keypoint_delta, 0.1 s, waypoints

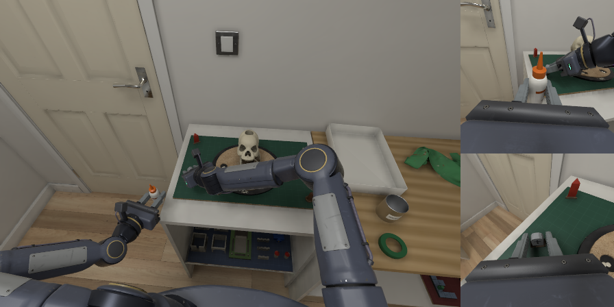R -156 708 544, -48 61 64, 80 0 60, 35. L -246 660 409, 31 22 93, 95 0 -32, 31. Base. Head 6 48. Camera 745, 0 74 67, 100 0 0

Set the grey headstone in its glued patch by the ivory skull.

R500502501499498502500499501 L500500500496500501504499498 B500500500 E498500
